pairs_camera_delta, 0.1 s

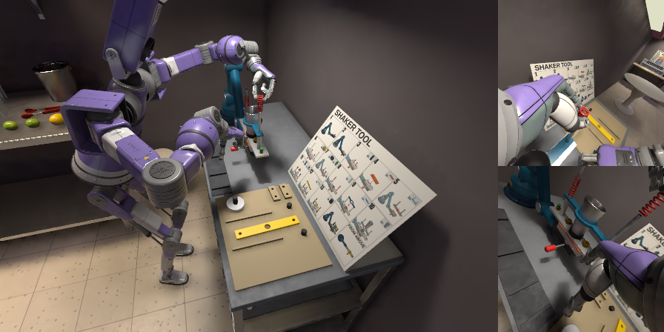R -66 -60 1001, 1 75 66, 71 -47 52, 95, tips 15 -9 124, 23 98 127, 6 103 125, -10 41 66. L 45 -251 926, -23 96 -15, -96 -20 19, 8, tips 15 -30 124, 16 -60 125, 6 -45 63, -10 -43 55. Base. Camera 796, -1 -76 -65

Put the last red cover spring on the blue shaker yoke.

R: position x=+0 y=+0 z=+0 grip=+1 thumb thumb_x=-1 thumb_y=+0 thumb_z=+0 index index_x=+0 index_y=+5 index_z=-2 middle middle_x=+0 middle_y=+0 middle_z=+0 ring ring_x=+0 ring_y=+0 ring_z=+0 | L: position x=+0 y=+4 z=+4 grip=-8 thumb thumb_x=+1 thumb_y=-12 thumb_z=-3 index index_x=+1 index_y=+11 index_z=-3 middle middle_x=+0 middle_y=+0 middle_z=+0 ring ring_x=+0 ring_y=+1 ring_z=+0 | base forward=+0 left=+0 turn_left=+0.0
